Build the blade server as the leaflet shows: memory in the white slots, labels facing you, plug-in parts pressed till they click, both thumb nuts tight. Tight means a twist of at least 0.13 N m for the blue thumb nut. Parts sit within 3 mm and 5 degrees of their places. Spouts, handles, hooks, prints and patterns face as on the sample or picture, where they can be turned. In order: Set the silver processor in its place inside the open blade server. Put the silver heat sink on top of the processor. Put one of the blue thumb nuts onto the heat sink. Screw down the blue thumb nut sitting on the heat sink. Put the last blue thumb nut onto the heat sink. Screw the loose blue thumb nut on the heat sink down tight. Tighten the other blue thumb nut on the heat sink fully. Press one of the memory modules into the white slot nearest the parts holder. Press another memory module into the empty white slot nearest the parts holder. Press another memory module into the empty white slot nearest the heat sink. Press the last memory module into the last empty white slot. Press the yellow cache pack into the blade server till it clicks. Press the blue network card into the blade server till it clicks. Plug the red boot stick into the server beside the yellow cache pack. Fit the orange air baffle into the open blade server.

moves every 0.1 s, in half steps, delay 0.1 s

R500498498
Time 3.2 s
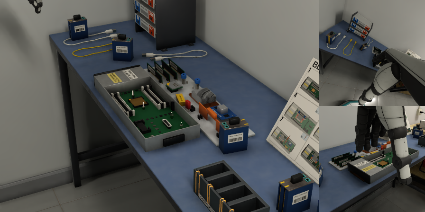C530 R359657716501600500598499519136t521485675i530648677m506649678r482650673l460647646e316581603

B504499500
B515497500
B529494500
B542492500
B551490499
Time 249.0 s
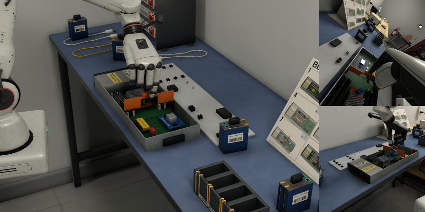C530 R480705637498600494539495408000t523550676i524578679m509564589r485561579l469560572e384600620

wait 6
R500500498
R500502498500502500500
R500504500
R500504500
R500504500
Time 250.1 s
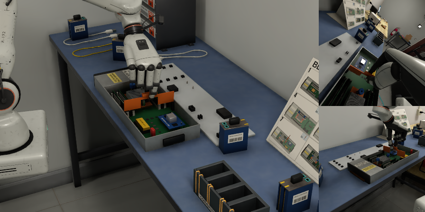C530 R481706638497600494538495408000t523550676i524578679m509564589r485561579l469560572e385601621

R500504498
R498504498
R498502498502502498500
R498502498
hold
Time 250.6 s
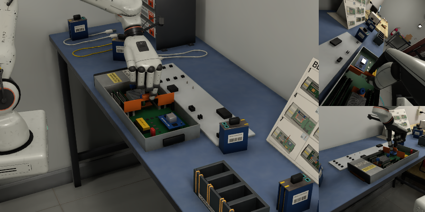C530 R481707638498600494538495408000t523550676i524578679m509564589r485561579l469560572e385601621

hold
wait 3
R497500497502500498500
R497502497
R497502497501500496500
R498502498501500496500
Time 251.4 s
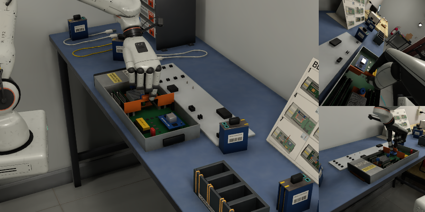C530 R480708637500600495538496407000t523550676i524578679m509564589r485561579l469560572e384600620

R496502499501500496500
R498502498501500496500
R498500498
R498500498
R498500498502500500500
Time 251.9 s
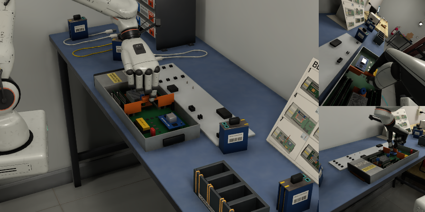C530 R480709637503600496538495407000t523550676i524578679m509564589r485561579l469560572e383600620

hold
hold
R500498498
hold
R500500498
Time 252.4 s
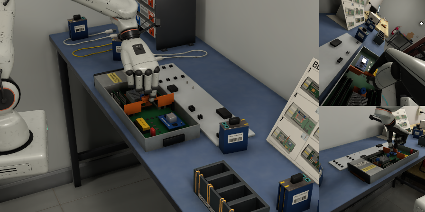C530 R480709637503600496538496407000t523550676i524578679m509564589r485561579l469560572e383600620

R498504498
R498508498
R498510498
R498514498502498500500
R497516497
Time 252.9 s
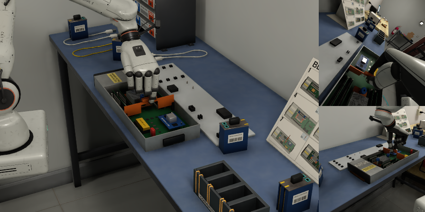C530 R480711637503600497538496408000t523550676i524578679m509564589r485561579l469560572e383600620

R499514496
R500512498502500498500
R498510498
R498508498
hold
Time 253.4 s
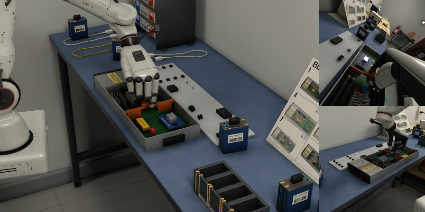C530 R480715637504600498538496408000t523550676i524578679m509564589r485561579l469560572e384600620

R500502498
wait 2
Rt502513496i501486495
Rt501504499i500495499
Rt500499500i500501500
Rt500499500i501501500
Rt500499500i500502500
Rt500498500i500502500
